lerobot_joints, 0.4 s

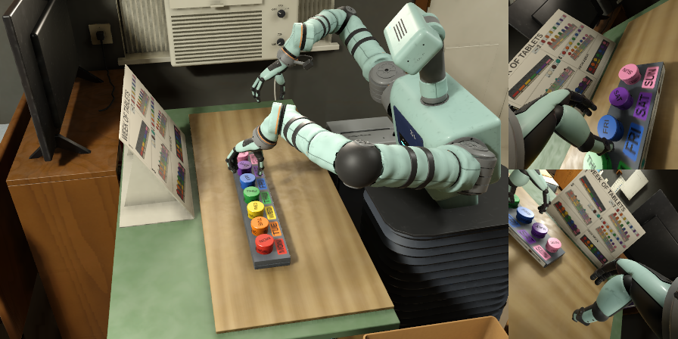R joints 88 107 -49 133 112 -86 80, 462 -294 161, 0 0 -100, 100 1 0, 57, tips 12 4 105, 17 74 106, 4 73 105. L joints 119 44 -88 97 94 -67 78, 574 -33 89, 0 0 -100, -88 48 0, 56, tips 12 -5 105, 18 -73 106, 3 -73 106. Torso joints 136. Base. Camera 734 1069 871, -13 -81 -57, -99 17 -1
{"right_j1.pos": 88.4, "right_j2.pos": 106.7, "right_j3.pos": -49.2, "right_j4.pos": 132.9, "right_j5.pos": 112.3, "right_j6.pos": -85.5, "right_j7.pos": 80.3, "right_grip.pos": 70, "right_thumb_x.pos": 12.2, "right_thumb_y.pos": 4.4, "right_thumb_z.pos": 104.6, "right_index_x.pos": 17.4, "right_index_y.pos": 74.0, "right_index_z.pos": 105.5, "right_middle_x.pos": 3.7, "right_middle_y.pos": 73.3, "right_middle_z.pos": 104.9, "left_j1.pos": 118.9, "left_j2.pos": 43.6, "left_j3.pos": -88.2, "left_j4.pos": 97.4, "left_j5.pos": 93.9, "left_j6.pos": -67.4, "left_j7.pos": 78.2, "left_grip.pos": 69, "left_thumb_x.pos": 12.3, "left_thumb_y.pos": -4.6, "left_thumb_z.pos": 104.6, "left_index_x.pos": 18.3, "left_index_y.pos": -72.9, "left_index_z.pos": 105.7, "left_middle_x.pos": 3.0, "left_middle_y.pos": -72.6, "left_middle_z.pos": 105.5, "t1.pos": 136.0, "forward.pos": 0.0, "left.pos": 0.0, "turn_left.pos": 0.0}

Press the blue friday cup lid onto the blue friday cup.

{"right_j1.pos": 88.5, "right_j2.pos": 106.5, "right_j3.pos": -49.2, "right_j4.pos": 132.8, "right_j5.pos": 112.2, "right_j6.pos": -85.7, "right_j7.pos": 80.6, "right_grip.pos": 70, "right_thumb_x.pos": 12.4, "right_thumb_y.pos": 4.3, "right_thumb_z.pos": 104.5, "right_index_x.pos": 17.4, "right_index_y.pos": 74.0, "right_index_z.pos": 105.5, "right_middle_x.pos": 3.8, "right_middle_y.pos": 73.4, "right_middle_z.pos": 105.0, "left_j1.pos": 126.1, "left_j2.pos": 51.8, "left_j3.pos": -87.0, "left_j4.pos": 102.1, "left_j5.pos": 103.8, "left_j6.pos": -75.0, "left_j7.pos": 82.4, "left_grip.pos": 73, "left_thumb_x.pos": 12.7, "left_thumb_y.pos": -2.6, "left_thumb_z.pos": 104.5, "left_index_x.pos": 18.3, "left_index_y.pos": -74.7, "left_index_z.pos": 105.6, "left_middle_x.pos": 3.1, "left_middle_y.pos": -74.5, "left_middle_z.pos": 105.5, "t1.pos": 136.0, "forward.pos": 0.0, "left.pos": 0.0, "turn_left.pos": 0.0}
